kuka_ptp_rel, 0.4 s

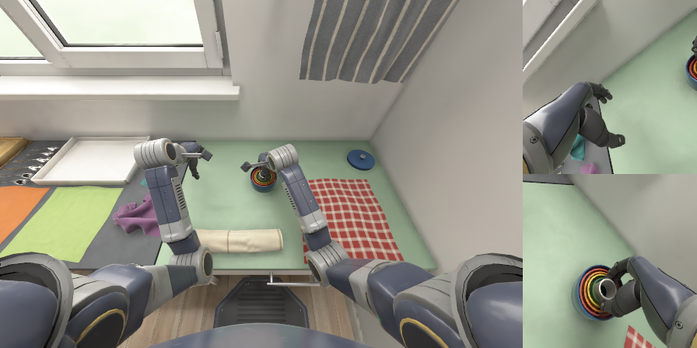R joints -17 28 -8 89 -2 -80 11, 537 -13 855, -1 1 -100, 97 26 0, 35, tips 16 21 124, 23 72 125, 6 70 125, -10 43 56, -22 42 51. L joints -11 25 20 110 -1 -92 -12, 519 229 928, 9 0 -100, -100 0 -9, 76, tips 15 -1 124, 24 -92 125, 6 -92 125, -10 -40 66, -21 -39 59. Torso joints 565. Base. Head 0 53. Camera 108 1 1419, 60 0 -80, 0 -100 0

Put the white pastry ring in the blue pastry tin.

R: GRIP(40.6)
R: SET_thumb({thumb_x -1.4, thumb_y -18.9, thumb_z 3.5})
R: SET_index({index_x 0.8, index_y 13.5, index_z 2.4})
R: SET_middle({middle_x 0.0, middle_y 10.5, middle_z 2.3})
L: GRIP(76.0)
